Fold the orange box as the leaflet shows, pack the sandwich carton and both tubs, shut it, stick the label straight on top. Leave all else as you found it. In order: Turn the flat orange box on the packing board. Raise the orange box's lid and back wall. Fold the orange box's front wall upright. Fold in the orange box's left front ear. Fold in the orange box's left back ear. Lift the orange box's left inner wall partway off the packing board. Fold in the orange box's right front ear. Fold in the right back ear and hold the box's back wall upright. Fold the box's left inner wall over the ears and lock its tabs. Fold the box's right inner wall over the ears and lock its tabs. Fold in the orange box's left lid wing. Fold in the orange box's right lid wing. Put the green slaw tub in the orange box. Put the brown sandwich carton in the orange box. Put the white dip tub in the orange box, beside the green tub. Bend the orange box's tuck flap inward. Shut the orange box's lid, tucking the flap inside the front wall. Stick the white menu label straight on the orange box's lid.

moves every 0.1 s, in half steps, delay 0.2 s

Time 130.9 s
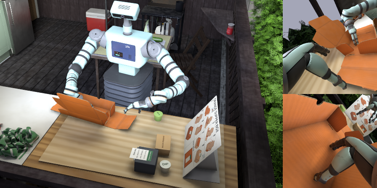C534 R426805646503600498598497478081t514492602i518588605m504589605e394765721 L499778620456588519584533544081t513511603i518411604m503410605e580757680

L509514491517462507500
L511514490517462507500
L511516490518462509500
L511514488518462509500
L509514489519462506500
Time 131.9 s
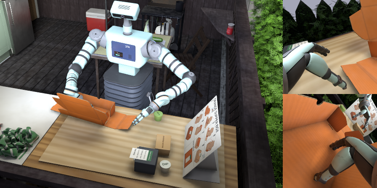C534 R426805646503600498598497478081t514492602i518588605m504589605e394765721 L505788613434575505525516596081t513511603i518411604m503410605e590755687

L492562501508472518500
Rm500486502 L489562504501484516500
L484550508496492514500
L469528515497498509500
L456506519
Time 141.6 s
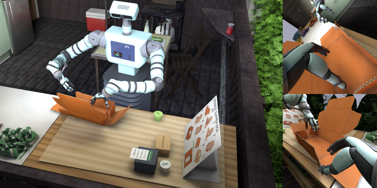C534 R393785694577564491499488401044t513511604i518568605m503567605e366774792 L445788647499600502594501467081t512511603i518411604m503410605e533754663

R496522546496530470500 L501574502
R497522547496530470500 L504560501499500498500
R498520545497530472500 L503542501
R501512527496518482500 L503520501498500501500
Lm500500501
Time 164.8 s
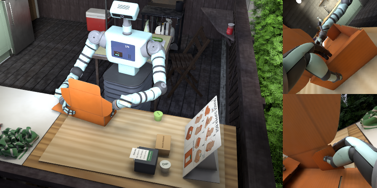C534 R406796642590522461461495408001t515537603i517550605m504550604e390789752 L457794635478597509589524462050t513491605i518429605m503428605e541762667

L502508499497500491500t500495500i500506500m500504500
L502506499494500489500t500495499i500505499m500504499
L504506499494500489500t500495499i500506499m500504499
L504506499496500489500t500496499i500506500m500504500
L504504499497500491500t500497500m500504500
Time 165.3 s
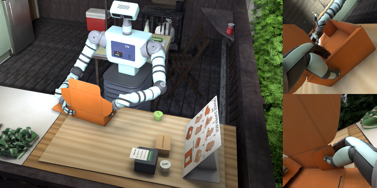C534 R406796642590522461461495408001t515537603i517550605m504550604e390789752 L458796635487599505591514462037t513484604i518435605m503433605e540761666

L504502499495500491500t500497500i500505500
L504502499495500491500t500497500i500505500m500503500
L504502499497500491500t500497500i500505500m500503500
L502502499497500492500t500497500i500505500m500503500
L502500499498500494500t500497499i500505499m500504500
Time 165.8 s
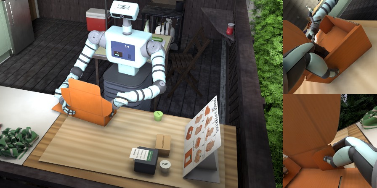C534 R406796642590522461461495408001t515537603i517550605m504550604e390789752 L459797634494600502592506462029t513479604i518439605m503437605e540759665

L502500499499500496500t500496499i500506499m500504500
Lt500495499i500507499m500504500
L503502495501500504500t500494499m500504499
Rt498527483 L504504492503500508500t500493499i499507499m500504499
L504506492503500509500t500492498i499509498m500505499
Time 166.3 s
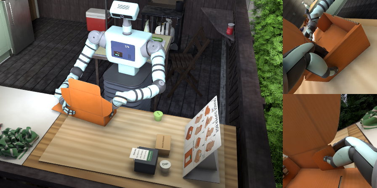C534 R406796642590522461461495408001t515537603i517550605m504550604e390789752 L459797634499600500592501462020t513475603i518443605m503442605e539758664

L503510495503500508500t500492498
L503514497502500506500t500492498i500510498
L503516497504500505500
L503516495
Li499510497
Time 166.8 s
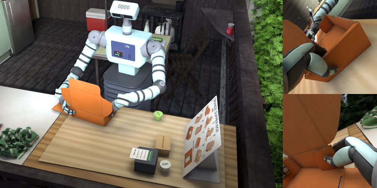C534 R406796642590522461461495408001t514537602i517550605m504550604e390789751 L459798634492600503592509462018t514474603i518443605m503443605e540760666

L503514497
hold
Lt500488496i499511497m500506498
L503506497t501483494i499514496m500507498
L503500497t501482494i499515496
Lt502482493i499516495m500508497
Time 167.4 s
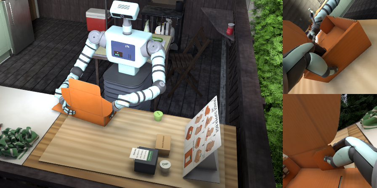C534 R406796642590522461461495408001t514537602i517550605m504550604e390789751 L459798634490599504592511461018t514474603i518444605m503443605e539760666

Lt502481492
Lt502480492i499517494m500509497
hold
Lt502478491i499518493
L503502497
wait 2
L503500497502500506500
L505498496504500511500
L505498496504500513500
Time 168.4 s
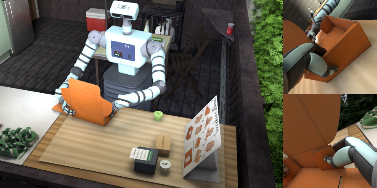C534 R406796642590522461461495408001t514537602i517550605m504550604e390789752 L459798633490599504592511461017t513473603i518444605m503443605e540760666

L505496496507500515500t503477490i499519493m501510496
L504494499507500515500
L504494499504500513500
L502494499503500509500
hold
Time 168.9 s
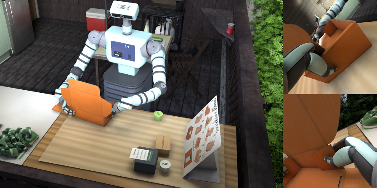C534 R406796641590522461461495408000t514537602i517550605m504550604e390789752 L460798633477597509589524462014t513471603i517446605m503445605e541764668

Lt503478491i500518493m500509497
L499496503
hold
Lt502479490i500514495m500505498
L496498501499500498500
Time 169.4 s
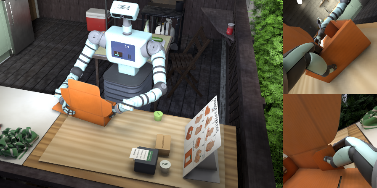C534 R406796642590522461461495408000t514537602i517550605m504550604e390789752 L460797633475596510588527462005t513468602i516452603m503451603e542764668

L496500501497500492500
L494504502493500485500
L494506502491500480500
L494506502491500480500
L494508502491500480500
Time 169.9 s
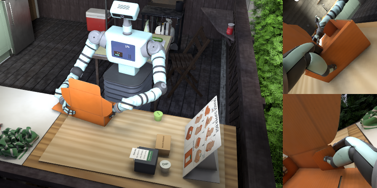C534 R406796642590522461461495408001t514537602i517550605m504550604e390789752 L460798633480598508590521462004t513468602i516452604m503451603e541763667

L494510500494500481500
L494510500496500489500
hold
hold
R497514499513502515500t498521489i500481492m500492497
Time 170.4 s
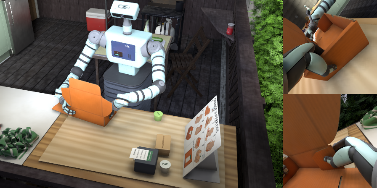C534 R406796642590522461461495408001t514537602i517550605m504550604e390789751 L460798633496600501592504461004t513469603i516453604m503452603e538759665

R492516501521502527500t499507497i500493498m500497499
R475518508517500520500t499500500i501501500m500501500
R456516519509500508500t498500500
R440504522t499500500i501501500
R438492523501500502500
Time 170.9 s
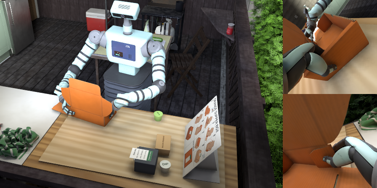C534 R403798643585537463461500408003t515535603i516551605m504551605e383785754 L460798633496600501592504461004t513469602i515453604m503452603e538759665

R460466530503500514500t500495500i500504500m500504500
R485438539504500526500t499486501i500510500m500510501
R497428543506498530500t499480501i500515500m500515501
R504428543504498530500t499481501i501513500m500514500
R525440538504498530500i501507500m500508500e464466525 Lt501478490
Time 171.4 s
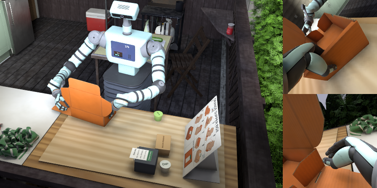C534 R392790651579549464461497408018t514527604i517558605m504558605e371778762 L460798633496600501592504461004t513469602i515453604m503452603e538759665

R549454534504498532500m500502500e478476511
R567466530504498532500e489484497
R578476527506498530500 L501508502499500498500
R580480526506498530500t500499500
R580478526506498530500
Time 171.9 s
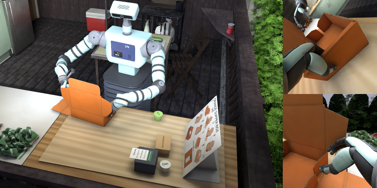C534 R400778661563570467463489408043t513512604i518568605m504568605e365772766 L460798633496600501592504461004t513469602i515453604m503452603e539759665

R580478526506498530500
R579480522506500530500t500503500i500497500m499497500
R580488507509502527500t500505500i500495500m499495500
R580496488512506523500m500495500
R578502474516510522500t500504500i500495500m500495500
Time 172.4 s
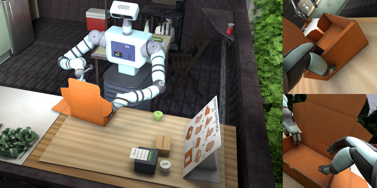C534 R424774668538588471467484407041t513513604i518566605m503566605e369769750 L460798633496600501592504461004t512469602i515453604m503452603e539759665

R577504466517512520500t500504500i500496500m500496500
R576506462518512517500t500501500i500499500m500499500
R574506463518514517500t500509498i500495499m500497499
R574506463516514518500t500501500i500499500m500499500
R576506462516512518500t500508499i500495500m500497500
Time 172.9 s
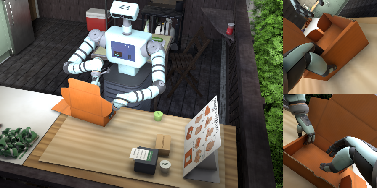C534 R443775661520596482461491408030t513518604i518560605m503560605e385766727 L460798633496600501592504461004t513469602i515453604m503452603e539759665

R576510462516512518500t501518495i499488497m500493498e594452439
R569514467514512516500t500498500i500501500m500501500e581434446
R544524479510510511500t499492502i500505501m500503501e550450466
R520532489e523484488
R503526497
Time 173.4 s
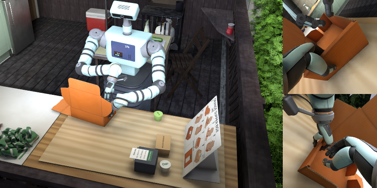C534 R464779650500600497450498413015t513528603i517554604m503556604e413752708 L460798633496600501592504461004t513468602i515452604m503451603e538759665

R496514501500500500500
R499506503
hold
R498504501
Rt501499500
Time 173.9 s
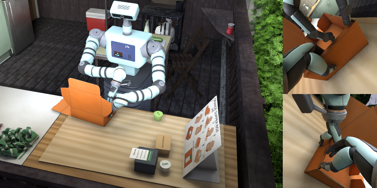C534 R466784649499600498449498414025t512521604i518559605m503559605e414752708 L460798633496600501592504461004t512468602i515452604m503451603e539759665

hold
Rt501499500
R496508501
R496512501t502499500
R498518501
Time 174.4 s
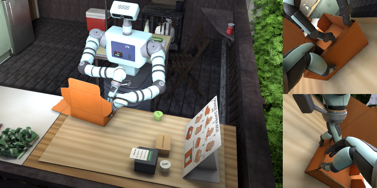C534 R466784649499600498449498414026t512520604i518559605m503559605e414752708 L460798633496600501592504461004t512468602i515452604m503451603e539759665

R498522501t502498501
R496526501
R496530499t501502500i500497499m500498499
R497532499t502508499i500493499m500496499
R498528501t502514497i500489497m500495498
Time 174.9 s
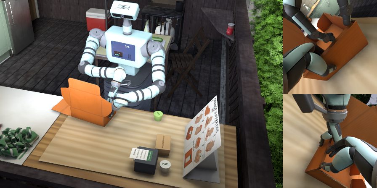C534 R466785649500600498449498414026t512521603i518559605m503559605e414753708 L460798633496600501592504461004t512468602i515452604m503451603e538759665

R499500496500500500500t503518496i500487497m500495499 L499500496
L499500496500500500500
Rt502512497
Rt500505499
Lt501479490m501506497
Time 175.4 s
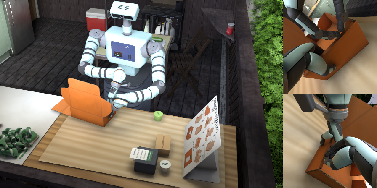C534 R466785648500600499449499414001t514536600i517546602m503552604e414753708 L460798632496600501592504461004t512468602i515452604m503451603e538759665

Rt499482505i500512503m500507502
hold
Rt499485503m500505501
Rt499488502i500506501
Rt499489501
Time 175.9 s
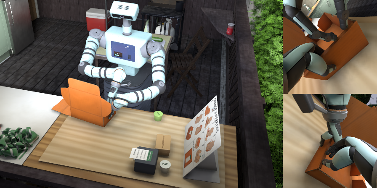C534 R466785648500600498449498414017t514527603i518556605m503558605e414753708 L460798632496600501592504461004t512468602i515452604m504451603e539759665

R494488506499492498500t499487501i500505500m500502500
R479456513499476496500t499484500i500508500m500506500
R457436523498462494500t500493500i500504500m500505500
R430452536497456492500t501500500i500501500
R407474544497456492500t500503500
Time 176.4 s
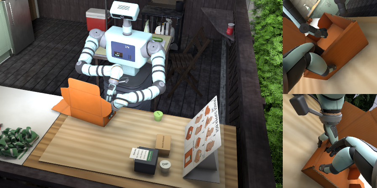C534 R462777651503600497464499407041t512511604i518565605m503563605e405751710 L460798632496600501592504461004t512468602i515452604m504451603e539759665

R398484542497456492500t500503500 Lt502480490i502515493m500507496
R394490537498456494500
R393494533498458494500 Li500513494m500507497
R394498531497458492500 Li498508497
R394498531497458492500e438516592
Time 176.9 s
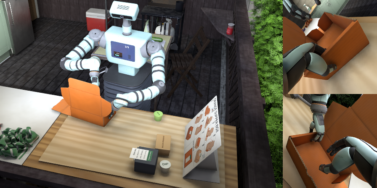C534 R435773661511599497504496400038t513514604i518565605m503564605e375756730 L460798632496600501592504461004t513468602i520452604m503451603e539759665

R394498529497458492500e452512583 Li498510496m500506497
R394500529498456494500e461504574
R396502528498456494500e472500560
R399510527497456497500e483502544 Lt501480491i500512495
R405522525496456501500e491506530
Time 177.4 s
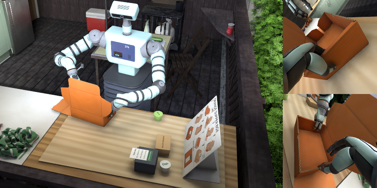C534 R409774668517599499540493409037t513514604i518565605m503564605e363758749 L460798632496600501592504461004t513468602i517451605m502451603e539759665

R413536525494454506500
R419544523492454509500 Li498511496
R423546521491456509500
R423546523491456509500
R423548523491454511500
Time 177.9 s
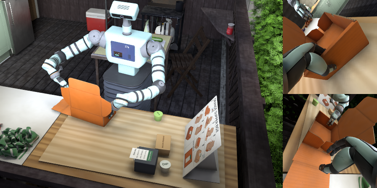C534 R384782674514599500574489434037t513514604i518565605m503564605e360760758 L460798632496600501592504461004t513468602i518452605m502451603e539759665

R437540519492462509500 Li499512494
R468520511497480505500
hold
hold
hold
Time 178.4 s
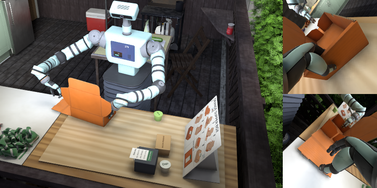C534 R369792679510599496591489460037t513514604i518565605m503564605e361760756 L459798632496600501592504461004t512468602i517452604m502451603e539759665

R502498499501500502500
hold
Rt500496501i499505501m500494497
Rt500487501i498514501m501480485
Rt500480500i496521499m501476471
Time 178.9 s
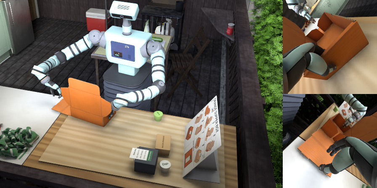C534 R369792678508600497591491460038t513513605i517566606m503562604e361760756 L460798632496600501592504461004t512468602i517451604m502451603e539759665

R501496502t500480498i496518497m501481463
Rm501492476
Rm501498488
Rm501500495
Rm500500497
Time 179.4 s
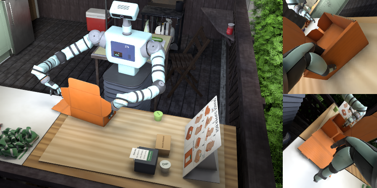C534 R369792678508600497591491460059t513491604i513588604m505537566e361760756 L460798632496600501592504461004t512468602i517451604m502451603e539759665

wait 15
Lt503480491i500512496m501507497
hold
hold
hold
hold
hold
hold
hold
R503498501i500499501
R503504501497500497500t500506501i500490498
R503510501495500491500t500509500i500483490
R503512501494500489500t500512495i500485488
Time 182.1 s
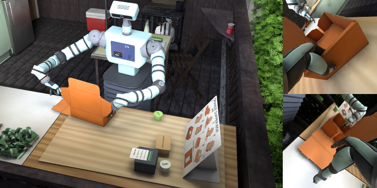C534 R369792678508600497591491460060t513490603i513589604m505537562e361760756 L460798632496600501592504461004t513468603i518451605m503451603e539759665

R503514503494500489500t500513488i500490490
R503514503496500489500t500511488i500497496
R503512501496500489500t500510491i500497498
R503512501495500491500t500503496i501496499
R503512501495500491500t500502499
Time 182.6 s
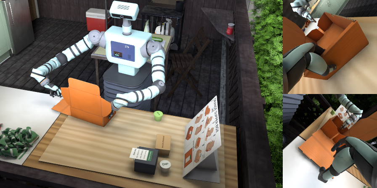C534 R369797678519598492590479461031t513509593i513568592m505537562e363764756 L460798632496600501592504461004t513468603i518451605m503451603e539759665

R503514501496500489500t500503499i500499500
R503516503494500489500t501509498i501494498m500500498
R505518503495500491500t500502500i500498500m501500500
R504520501498500494500t501505499i501493498m500500499 Lm501508496
R504522501500500500500t500497501i499503501m500500501
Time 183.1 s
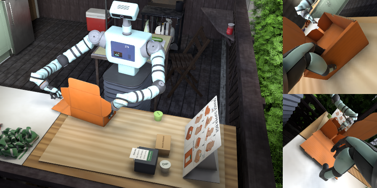C534 R370801678528595488587469462022t513515590i514563591m505537562e365767756 L459798632496600501592504461004t513468603i518451605m503451603e539759665

R504520501502500506500
R504516501503500508500
R504514501503500508500
R504512501502502506500
R504508501502502506500
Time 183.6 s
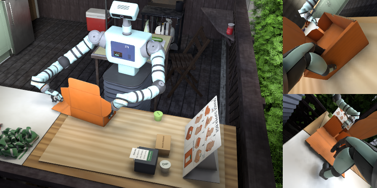C534 R371807678528595488587470462023t513515591i513564591m505537562e367769755 L460798632496600501592504461004t513468603i518451605m503451603e539759665

R509504497501500504500
R515502495
R519502494
R519500494
R519500494
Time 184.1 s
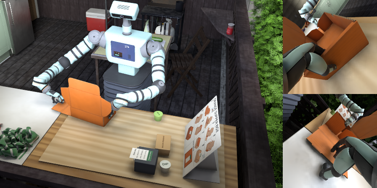C534 R373809677524597489588474461023t513514590i513564591m505537562e368770755 L460798632496600501592504461004t513468603i518451605m503451603e539759665

R515500495
R512492498499500496500
R510484499498500494500t500501500
R508474499497500491500
R504468501494500487500
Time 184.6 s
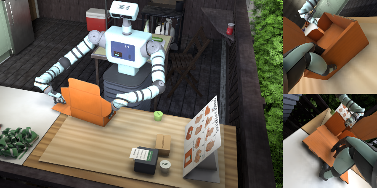C534 R376808676525596489588473461024t513514591i513564591m505537562e368771755 L460798632496600501592504461004t513468603i518452605m503451603e539759665

R506466500492500484500
R508466497493500485500
R509468497495500491500
R513470496498500494500
R517470494
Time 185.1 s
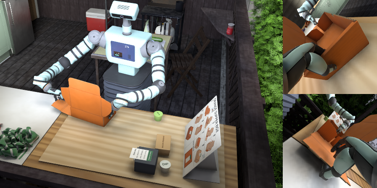C534 R377801675535592484584461463024t513514591i513564591m505537562e368770755 L460798632496600501592504461004t513468603i518452605m503451603e539759665

R519470494
R519468494501500502500t500501499
R523468492502500506500
R527468491503500509500
R530466490506500513500t500501500
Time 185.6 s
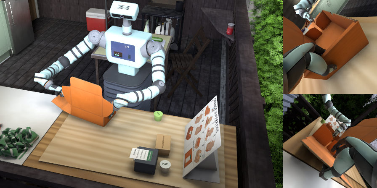C534 R382792673536592484584460463024t513514590i513564591m505537562e366768755 L460798632496600501592504461004t513468603i518452605m503451603e539759665

R541462484508500516500
R552458479508500518500
R563458473507500515500t500501500
R570460470504500511500e516486454
R580466467
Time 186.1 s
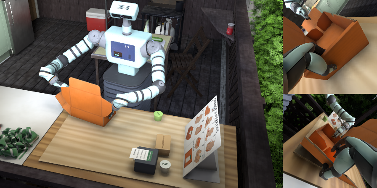C534 R391784669524597489588474461023t513514590i513564591m505537562e365764751 L460798632496600501592504461004t513468603i518452605m503451603e539759665

R580476467
R554488480 Lt503479490i500509496
Lt504474488i500510496m500508497
hold
R499496503
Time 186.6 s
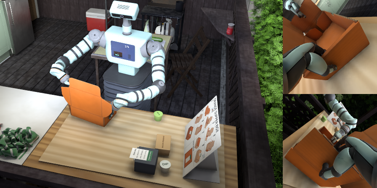C534 R409777661519598491589479460023t514514590i513564591m505537562e370762740 L460798632496600501592504461004t513469603i518453604m503452602e539759665

L499502504t503476489m501508496
R495496504
R460496520
R423494536
R409492543
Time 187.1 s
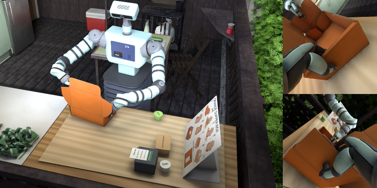C534 R408777662519598491589479460023t514515590i513564591m505537562e369761742 L460798632496600501592504461004t513469603i519453605m502452603e539759665

R407488544t499501500
R414468539
R429448532t500499500
R460460520
R488484508
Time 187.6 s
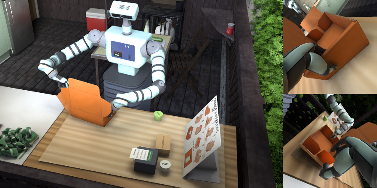C534 R386773671519598491589478460022t513515590i513564591m505537562e361756751 L460798632496600501592504461004t513469603i519452605m502452603e539759665

hold
hold
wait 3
R501498504
hold
hold
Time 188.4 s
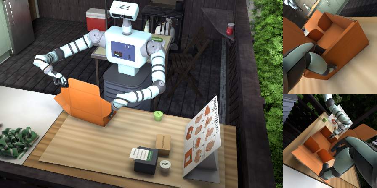C534 R380769674519598491589479460024t513514590i513564591m505537562e359752753 L460798632496600501592504461004t513469603i519452605m502452603e539759665

hold
Rt500500501i500501502m500500501
Rt501497507i500506509m499501510
Rt502488513i502515513m499509527
Rt501480512i503519510m498533539
Rt499480505i504514504m499550530
Rt498487500i502506501m499537515
